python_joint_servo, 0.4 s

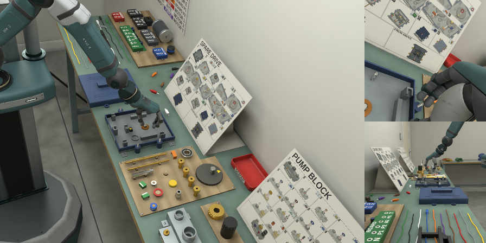R joints -58 34 114 -7 0, 344 482 91, 2 3 -100, 53 85 3, 30, tips 15 24 125, 24 69 125, 6 69 125. Torso joints 677. Base. Camera 1306 -50 1109, -61 43 -67, 48 87 12
arm.servo_j([-1.011, 0.586, 1.995, -0.118, -0.003])
arm.gripper.move(0.030)
arm.move_thumb(0.015, 0.024, 0.125)
arm.move_index(0.024, 0.069, 0.125)
arm.move_middle(0.006, 0.069, 0.125)
torso.move(0.677)
base.move(0.000, 0.000, 0.000)

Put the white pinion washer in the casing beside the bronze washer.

arm.servo_j([-1.013, 0.588, 1.994, -0.118, -0.002])
arm.move_index(0.024, 0.069, 0.126)
base.move(0.000, 0.000, -0.093)
